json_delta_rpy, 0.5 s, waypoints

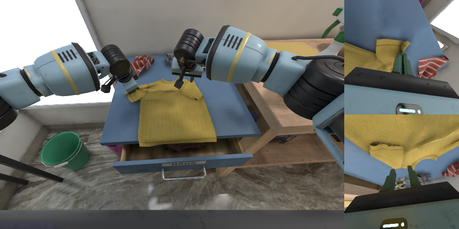R 692 -64 203, 48 -8 -87, 17 99 1, 32. L 683 185 150, 40 3 -92, 75 56 34, 3. Base. Head 0 52. Camera 208 0 568, 62 0 -79, 0 -100 0

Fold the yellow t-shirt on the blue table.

{"right": {"position": {"x": -9.4, "y": 9.7, "z": -27.6}, "rotation": {"roll": -0.4, "pitch": -0.7, "yaw": -5.8}}, "left": {"position": {"x": 0.1, "y": 0.0, "z": 0.0}, "rotation": {"roll": 0.0, "pitch": -0.1, "yaw": 0.0}, "grip": 0.00}, "base": {"forward": 0.8, "left": 0.1, "turn_left": 0.0}}
